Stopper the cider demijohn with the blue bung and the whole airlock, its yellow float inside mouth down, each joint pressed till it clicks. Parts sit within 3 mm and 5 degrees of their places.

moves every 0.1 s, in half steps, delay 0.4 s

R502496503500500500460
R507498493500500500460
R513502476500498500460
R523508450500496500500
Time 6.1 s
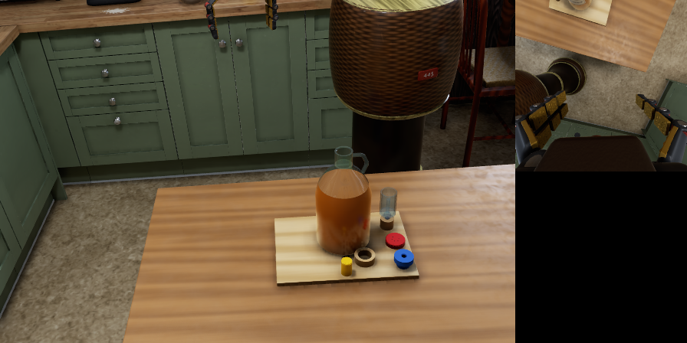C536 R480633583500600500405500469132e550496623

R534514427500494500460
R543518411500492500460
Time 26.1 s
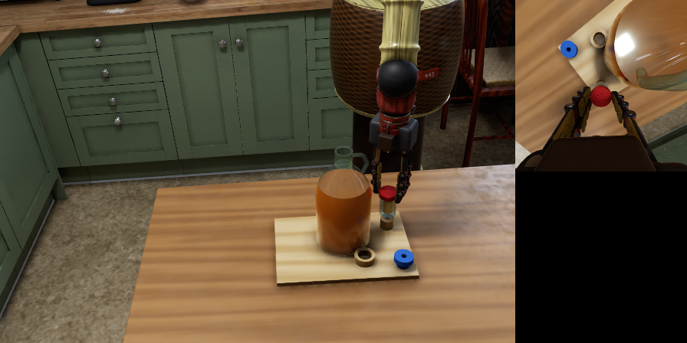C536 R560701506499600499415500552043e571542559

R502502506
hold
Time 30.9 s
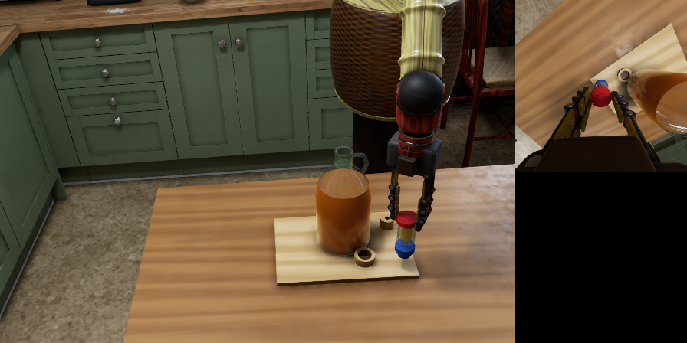C536 R563690472500600499415500552043e575549550

R498388504
R486390512
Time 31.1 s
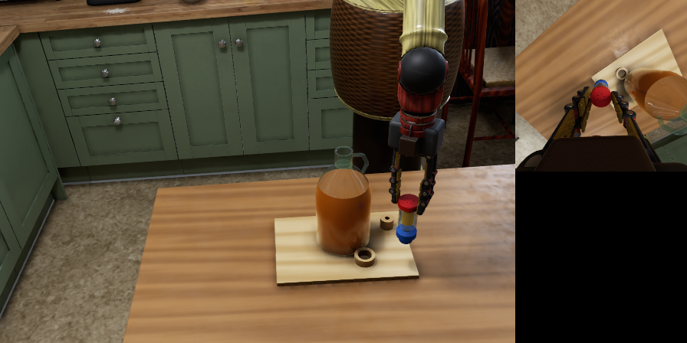C536 R563676473500600499415500552043e576538555

R473396524
R453412540
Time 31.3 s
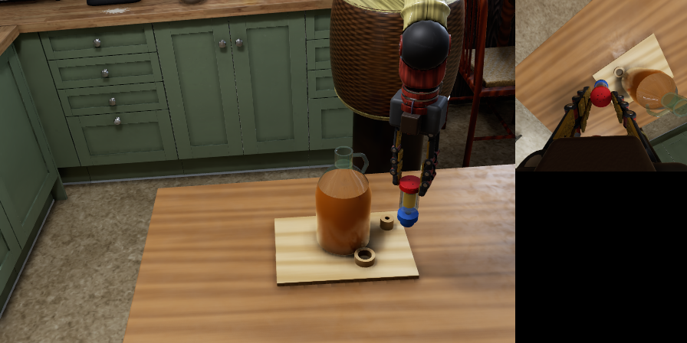C536 R563664473500600499415500552043e577531559

R437430554
R425454560
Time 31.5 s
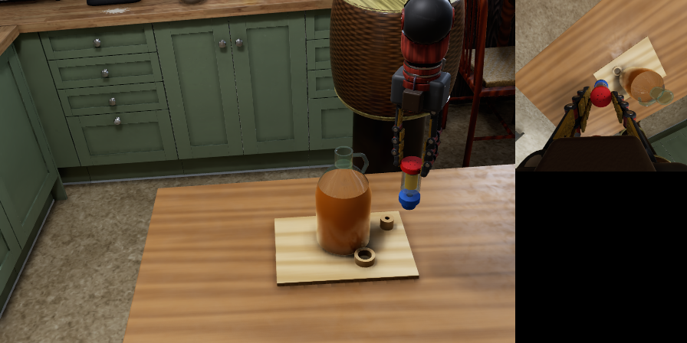C536 R563655473500600499415500552043e577527561

R420470563
R424484563
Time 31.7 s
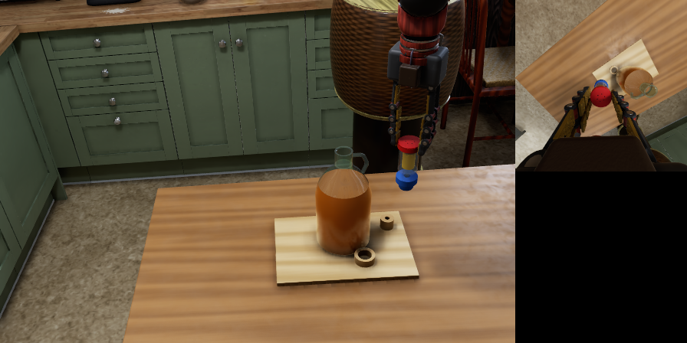C536 R559642476500600499415500552043e575518568

R434490556
R453500540
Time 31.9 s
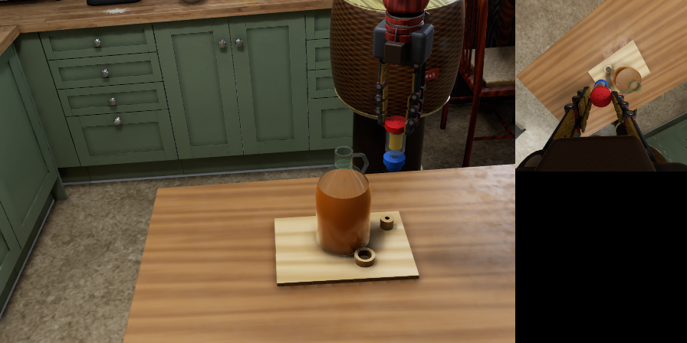C536 R551636482500600498415501552043e572513574

R472506527
R488506514
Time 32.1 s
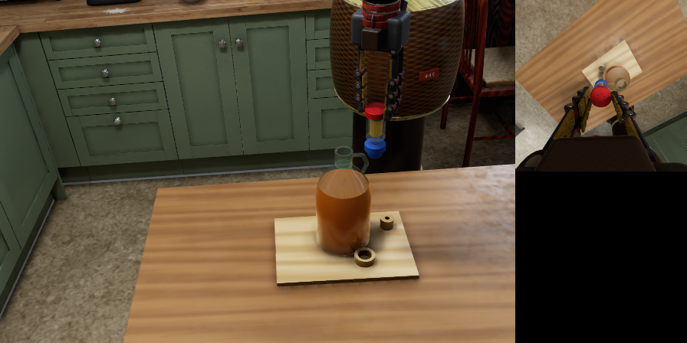C536 R542633489500600499415501552043e568511578

hold
hold
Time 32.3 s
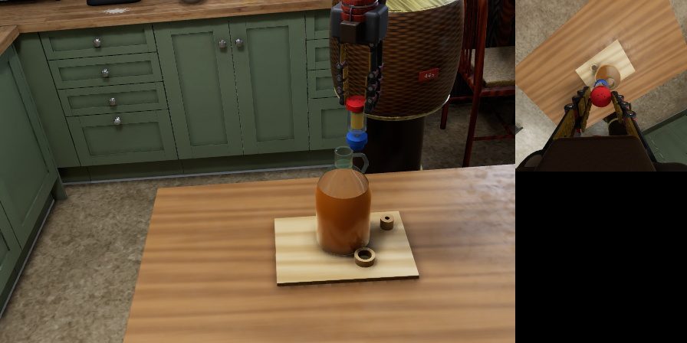C536 R537633493500600499415501552043e567510579

hold
hold
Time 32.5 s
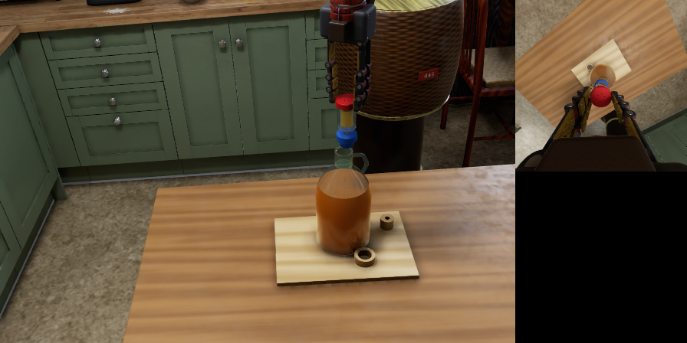C536 R533634496500600499415500552043e565510580

hold
hold
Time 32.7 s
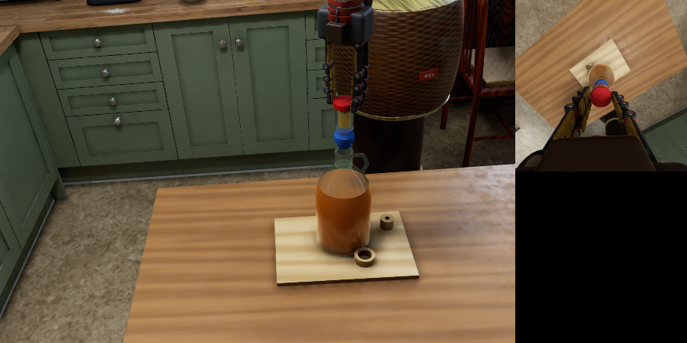C536 R533635496500600499415500552043e565510580

R502504506496500501500
R501512509494500502500
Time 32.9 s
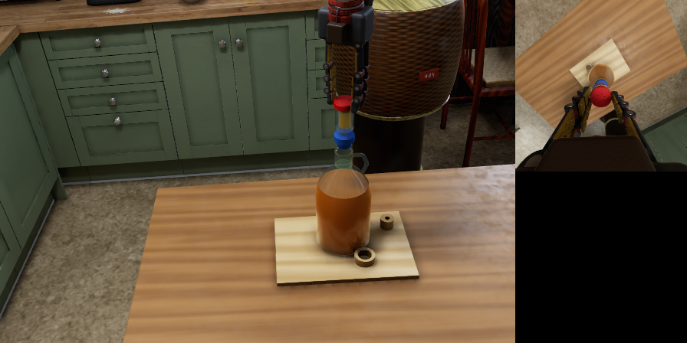C536 R533635496500600499415500552043e565510580

R501518509
R501518504
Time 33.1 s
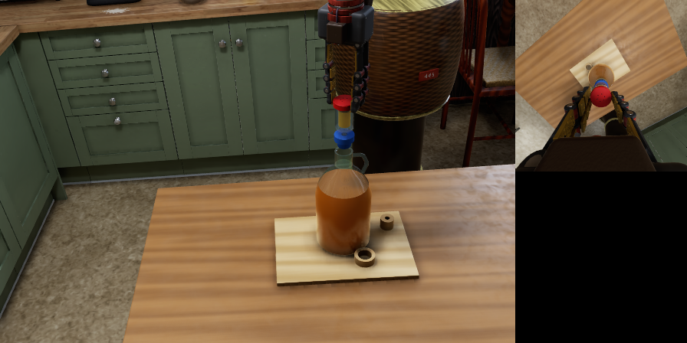C536 R533635497500600499415500552043e565510580

R501520502
R501516502
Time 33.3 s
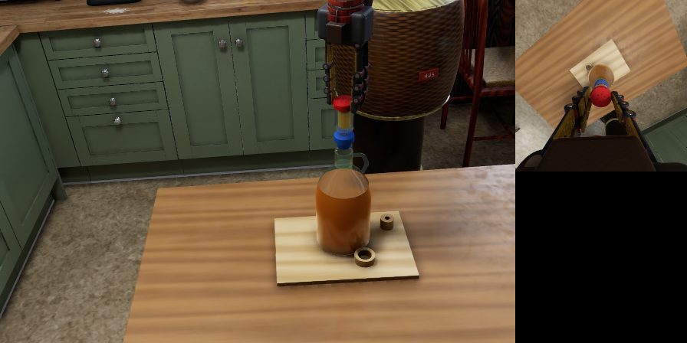C536 R533635497499600498415500552043e565510581

R502508503
hold
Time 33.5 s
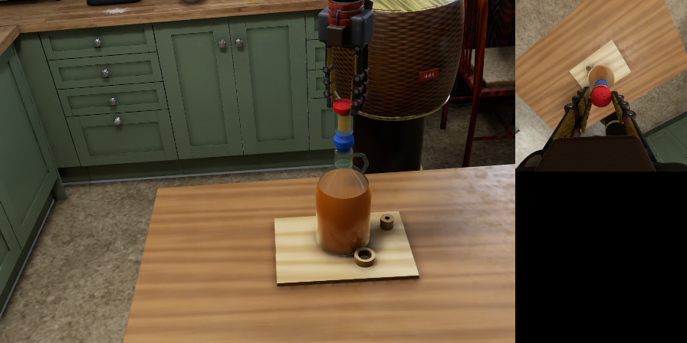C536 R533638497499600497415501552043e565510581

hold
hold
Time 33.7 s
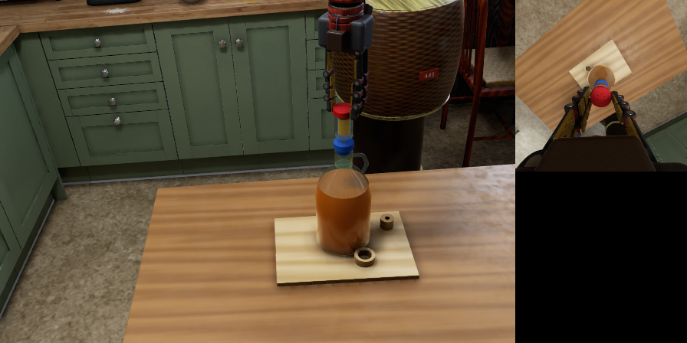C536 R533641497499600497415501552043e564512580

hold
hold
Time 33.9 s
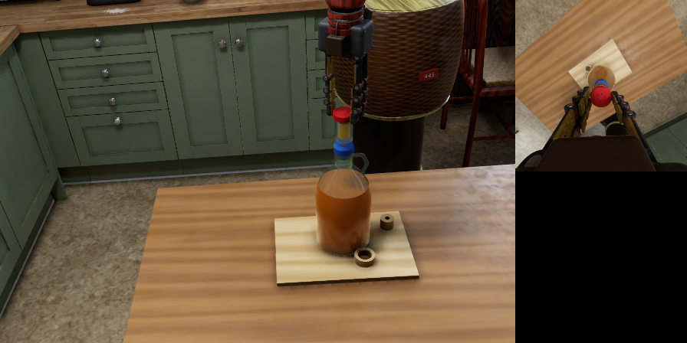C536 R533642497499600497415501552043e564512580

R502496503500500500517
hold
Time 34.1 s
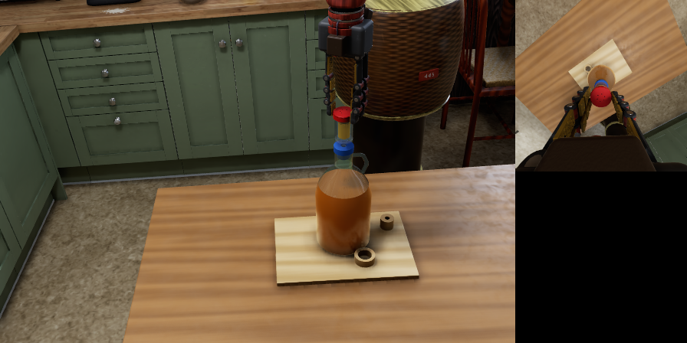C536 R533642497499600497415501552043e564512580

hold
hold
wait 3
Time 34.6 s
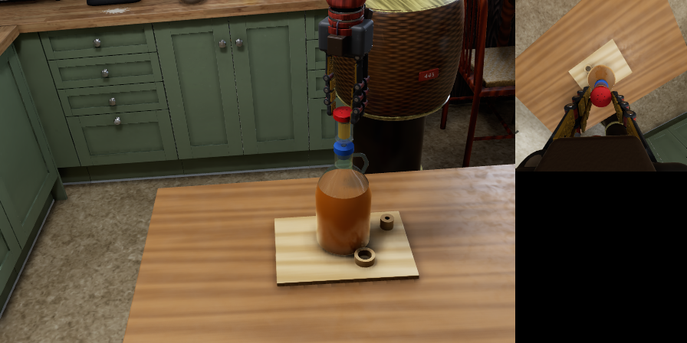C536 R533642497499600497415501552043e564512580

hold
R500506503
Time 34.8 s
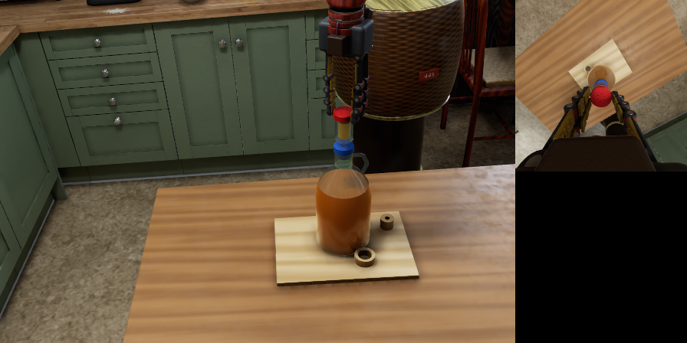C536 R533642497499600497415501552047e565512580

R500522503
R502540503
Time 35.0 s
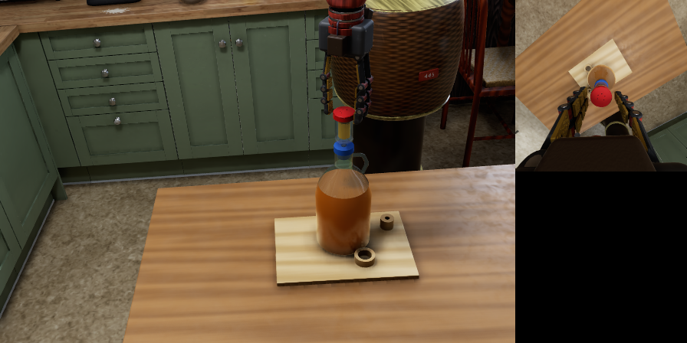C536 R533642497499600497415501552060e564512580

R502554503
R502560503
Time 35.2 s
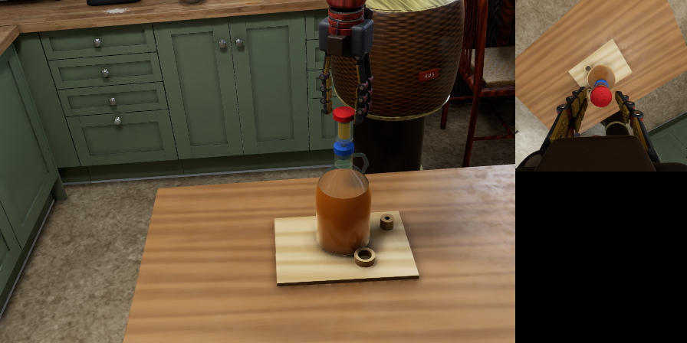C536 R533642497499600497415501552060e564512580

R501556502
R501546504
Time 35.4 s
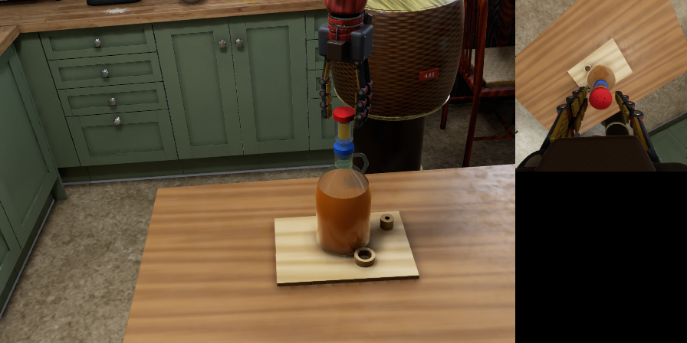C536 R533647497499600497415501552060e564514577

R502532506
R502516503
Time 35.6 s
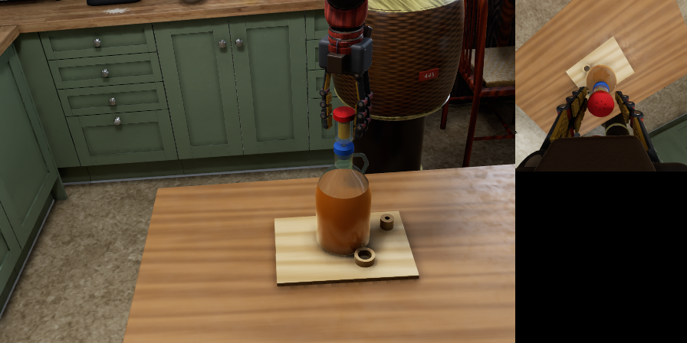C536 R533654497499600497415501552060e563518575

R502504503
hold
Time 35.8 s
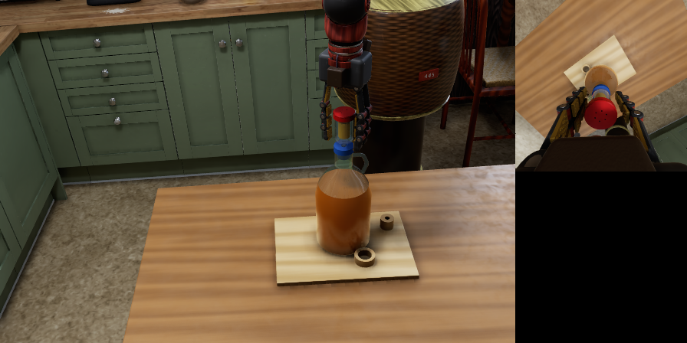C536 R533659497499600497415501552060e562520574

hold
R501496502498500501471
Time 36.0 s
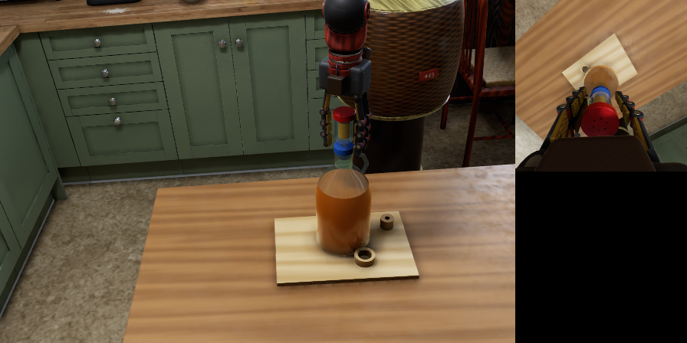C536 R533663497499600497415501552060e561522572

hold
hold
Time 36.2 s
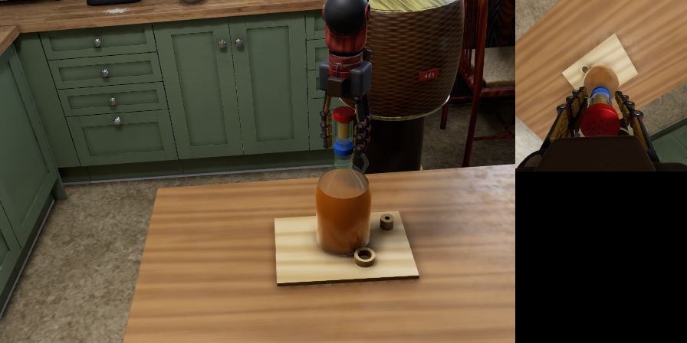C536 R533663497499600497415501552060e561522572

hold
hold
hold
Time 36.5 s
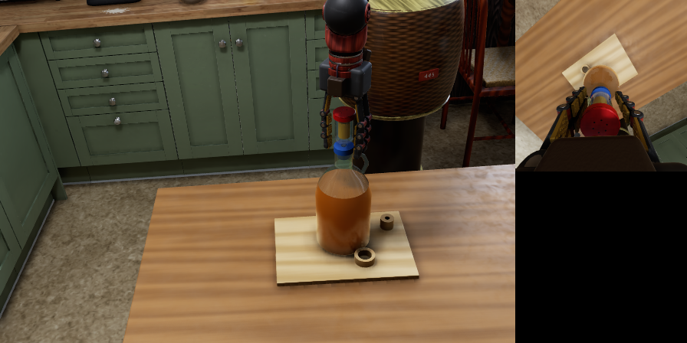C536 R533663497499600496415501552060e561522572

hold
hold
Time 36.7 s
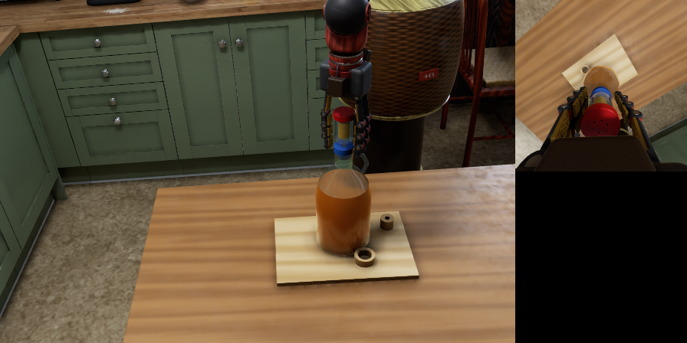C536 R533663497498600496415501552051e561522572

hold
hold
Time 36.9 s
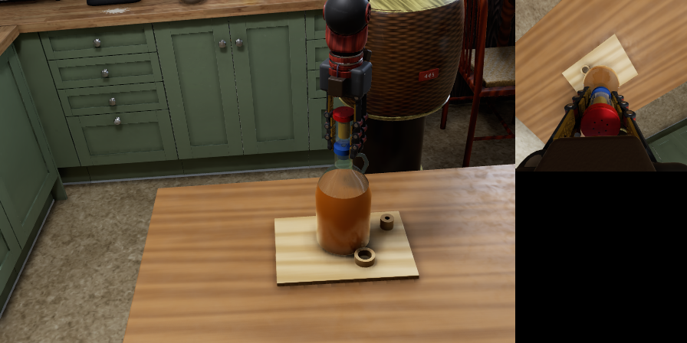C536 R533663497498600496415501552041e561522572

hold
hold
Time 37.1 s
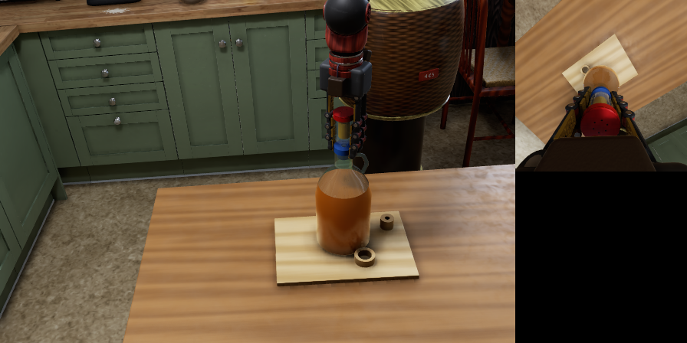C536 R533663497498600496415501552040e561522572

R501504504
R502512506
R503518508
R503524508
R503526508502500499500
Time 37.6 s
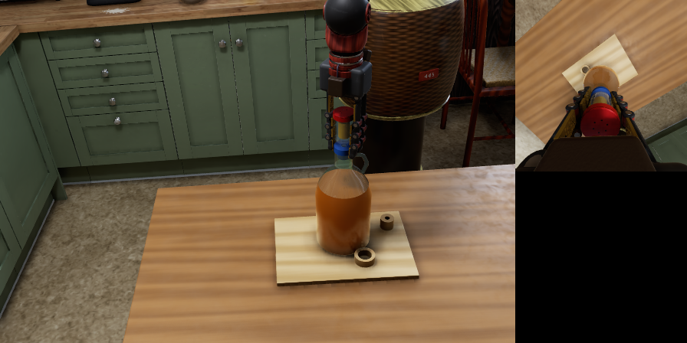C536 R533663497498600496415501552040e561522572

hold
R503518508
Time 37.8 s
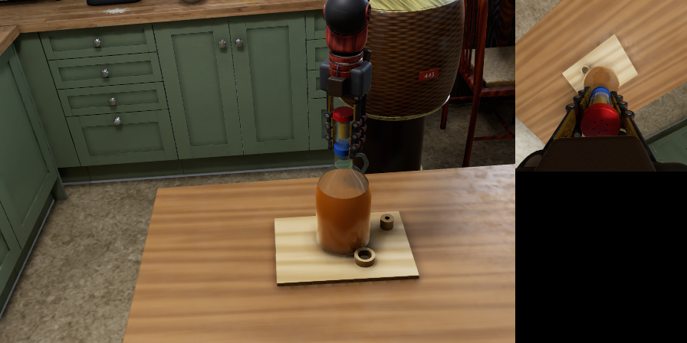C536 R533663497498600496415501552040e561522572

R503514508
R502508506
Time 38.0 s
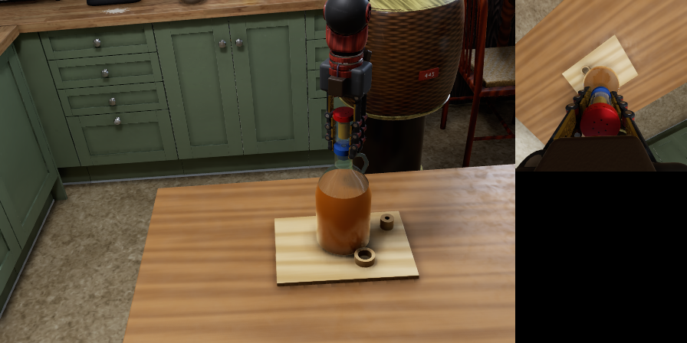C536 R533663497498600495415501552040e561523572

R502504506
hold
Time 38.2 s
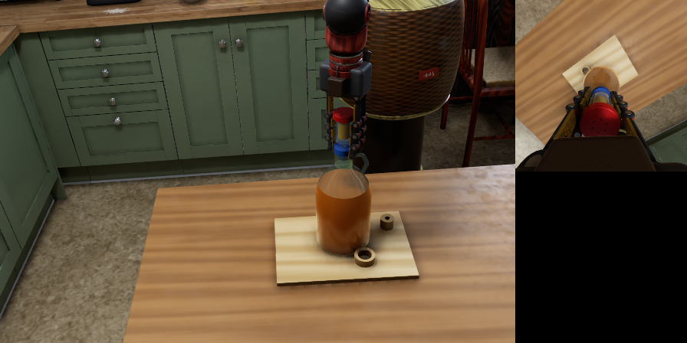C536 R533663497498600495415501552040e561523571

hold
R503500505
